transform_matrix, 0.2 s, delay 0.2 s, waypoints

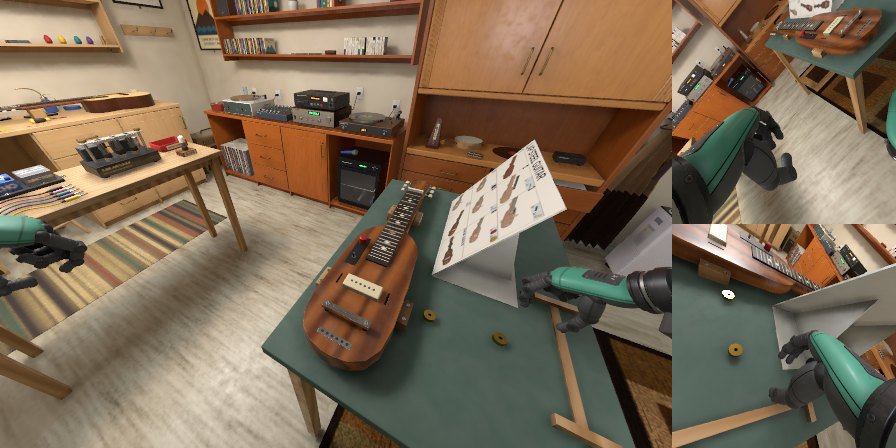R 378 -412 885, 2 1 -100, 88 48 2, 46, tips 15 16 125, 24 77 125, 6 78 125, -10 40 66, -22 39 59. L 365 450 1005, 0 0 -100, -73 68 0, 13, tips 17 -27 106, 17 -67 108, 6 -43 74, -10 -40 66, -21 -39 59. Base. Head 0 30. Camera 136 0 1292, 79 0 -61, 0 -100 0
right matrix: -0.482 0.876 0.019 0.378 0.876 0.482 0.013 -0.412 0.002 0.023 -1.000 0.885; gripper: 0.046; thumb: 0.015 0.016 0.125; index: 0.024 0.077 0.125; middle: 0.006 0.078 0.125; ring: -0.010 0.040 0.066; little: -0.022 0.039 0.059
left matrix: -0.680 -0.733 0.002 0.365 -0.733 0.680 -0.001 0.450 -0.001 -0.002 -1.000 1.005; gripper: 0.013; thumb: 0.017 -0.027 0.106; index: 0.017 -0.067 0.108; middle: 0.006 -0.043 0.074; ring: -0.010 -0.040 0.066; little: -0.021 -0.039 0.059
base: 0.000 0.000 0.000
head: 0.000 0.524

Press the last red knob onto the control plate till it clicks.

right matrix: -0.361 0.932 0.021 0.433 0.932 0.361 0.001 -0.499 -0.006 0.020 -1.000 0.882; gripper: 0.047; thumb: 0.015 0.015 0.125; index: 0.024 0.078 0.125; ring: -0.010 0.039 0.066; little: -0.021 0.039 0.059
left matrix: -0.680 -0.733 0.000 0.365 -0.733 0.680 -0.001 0.451 0.000 -0.001 -1.000 1.005; gripper: 0.014; thumb: 0.017 -0.028 0.106; index: 0.017 -0.066 0.107; middle: 0.006 -0.044 0.073; little: -0.021 -0.039 0.060
base: 0.000 -0.001 0.001
